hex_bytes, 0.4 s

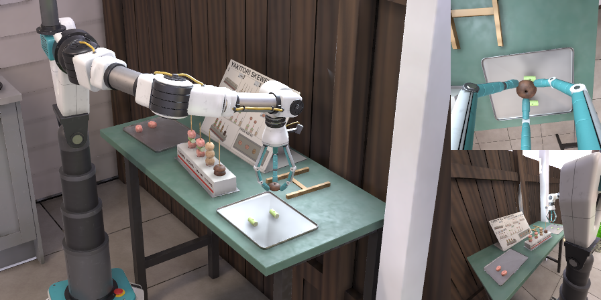R 137 1050 1854, 1 100 0, -7 0 -100, 34, tips 0 -22 199, 20 12 199, -21 13 199. Base. Camera 1156, -1 45 89, 100 1 0

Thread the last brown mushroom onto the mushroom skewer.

4A3585505800800800E3B800800800800800800800800800800800800
